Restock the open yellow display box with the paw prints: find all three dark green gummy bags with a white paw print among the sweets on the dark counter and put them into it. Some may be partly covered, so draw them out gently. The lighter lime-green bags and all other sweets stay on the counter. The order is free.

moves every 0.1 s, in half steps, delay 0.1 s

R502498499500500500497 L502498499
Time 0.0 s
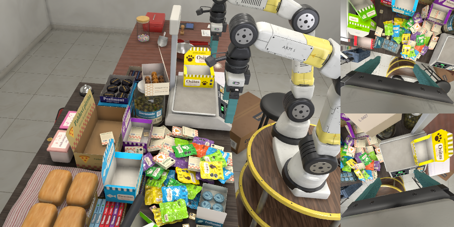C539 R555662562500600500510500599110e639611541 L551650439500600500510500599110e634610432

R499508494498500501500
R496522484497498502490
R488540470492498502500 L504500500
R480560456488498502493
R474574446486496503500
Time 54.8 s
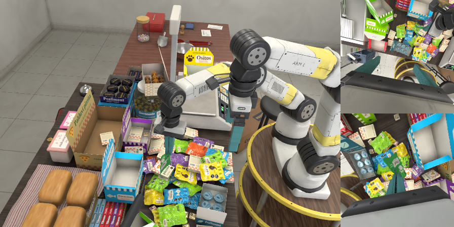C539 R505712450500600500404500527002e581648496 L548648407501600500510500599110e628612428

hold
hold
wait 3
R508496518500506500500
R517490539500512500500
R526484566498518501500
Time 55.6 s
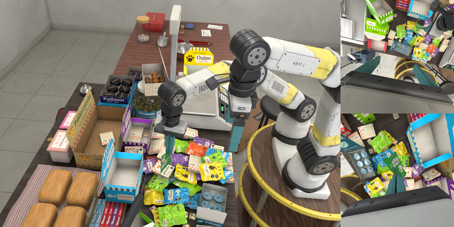C539 R507712454500600500405500531002e583644499 L548648407501600500510500599110e628612428

R533480583500524500500
R537478594500528500500
R540478597500528500500
R540478599500530500500
R540478599501530497500
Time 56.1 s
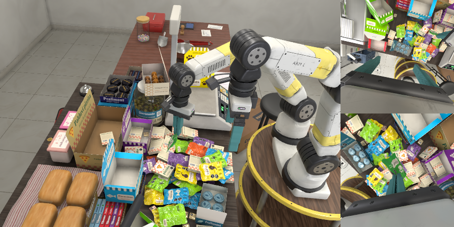C539 R517706481499600499418500557002e597628516 L548648407501600500510500599110e627612428

R540478599501528497500
R540478599500528500500
R539478598500530500500
R539478598502530499500
R539480598502530499500
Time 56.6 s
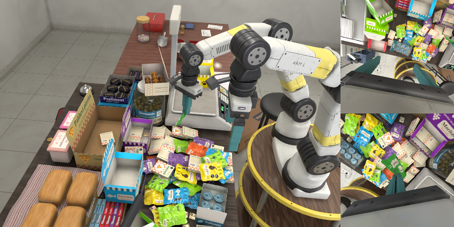C539 R526701505500600499434500575002e611619528 L548648407501600500510500599110e627612428

R540480599500530500500
R540478599500528500500
R537478599502528499500
R536480597502528499500
R535484599500526500500
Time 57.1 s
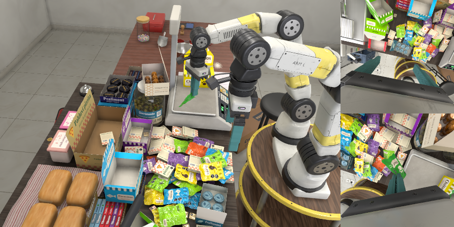C539 R536696532500600500457500590002e623614536 L548648407501600500510500599110e627612428

R532488601500522500500
R530492602502520499500
R527494604502518499500
R524496604500516500500
R524498604500516500500
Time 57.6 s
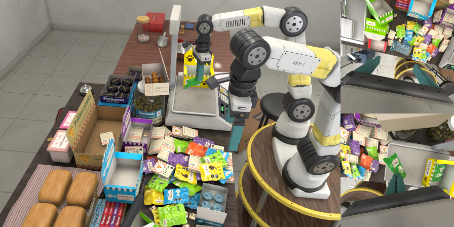C539 R543694560500600499475501597002e629614542 L548648407501600500510500599110e627612428

R524496604500516500500
R526496603503516501500
R526498603503516501500
R526498603500514500500
R524496604500514500500
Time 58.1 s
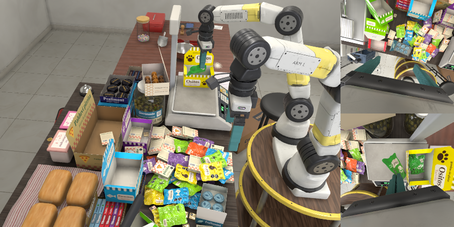C539 R549693589500600499489501599002e627616548 L548648407501600500510500599110e627612428

R524496604502516499500
R524502599503516501500
R520528581503514501500
R515554556504510500500
R508572527507504501500
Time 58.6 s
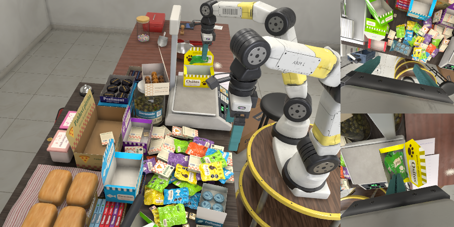C539 R554699612500600501502499600002e622620556 L548647407501600500510500599110e627612428

R505580504
R502570487498500501500
R501554481489500501500
R501538481485500502500
R501528481482500501500
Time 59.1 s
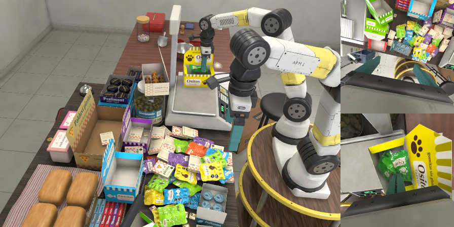C539 R554717610500600496502504600002e619622558 L548647407501600500510500599110e627612428

R501522481484500500500
R502516483487500501524
R501508490
hold
R503498498
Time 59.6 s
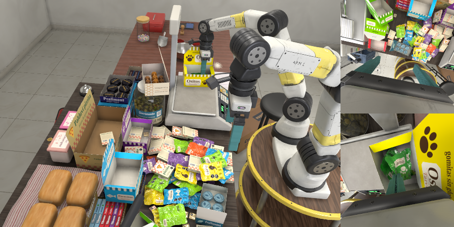C539 R554721607499599487502513599020e617624561 L548647407501600500510500599110e627612428

hold
hold
hold
hold
hold
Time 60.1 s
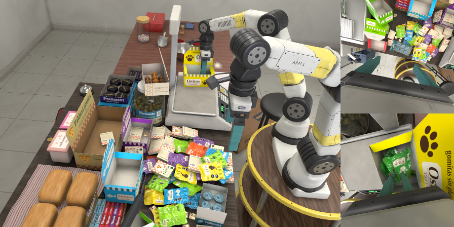C539 R554720607499599487502513599026e617624561 L548647407501600500510500599110e627612428

hold
hold
hold
hold
hold
R501500497
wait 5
R503484501
R504468503
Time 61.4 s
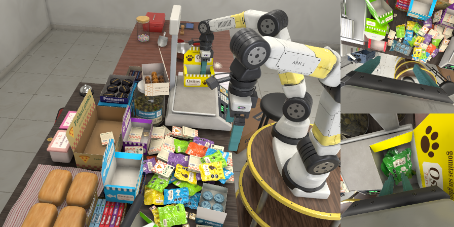C539 R554720607499599487502513599026e618624560 L548647407501600500510500599110e627612428

R503448505
R502432508
R503420510497500499500
R503414510
R501418511
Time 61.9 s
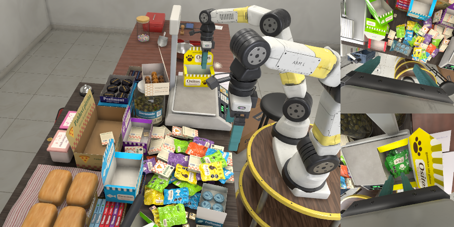C539 R554701609500599486502514599026e620623560 L548647407501600500510500599110e627612428

R502426508
R503444505
R502462503
R503480501
hold
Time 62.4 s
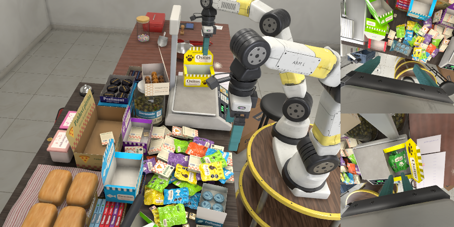C539 R554688611500599486502514599026e619623560 L548647407501600500510500599110e627612428

hold
R502500499
hold
hold
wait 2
L493510508498506501497
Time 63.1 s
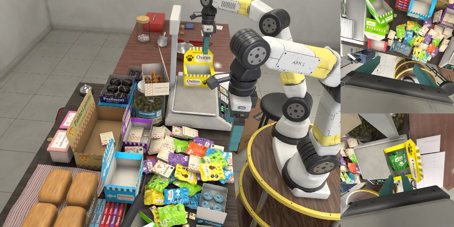C539 R554688611500599486502514599026e619624561 L548647407501600500510500599110e627612428

L482524521499512503491
L468538536497520504500
L457550547497526504484
L450558553496528505500
L447562557496530505493
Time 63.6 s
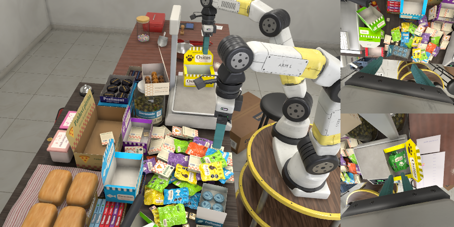C539 R554688611500599486502514599026e619624561 L538659418498600497529503596094e625612429

L448562559496532505500
L447562557496532505492
L447562557496532505500
L447562557496532505493
L447562557495532503500
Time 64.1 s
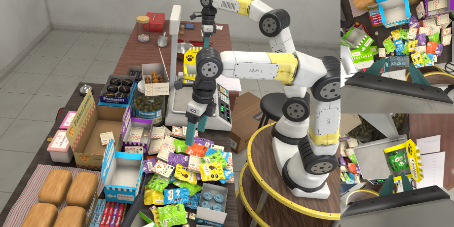C539 R554688611500599486502514599026e619624561 L523676434493600494557509582073e616614433

L447562557493532504493
L447562557493530504500
L447562557495530503493
L447562557495532503500
L447562557493532504493
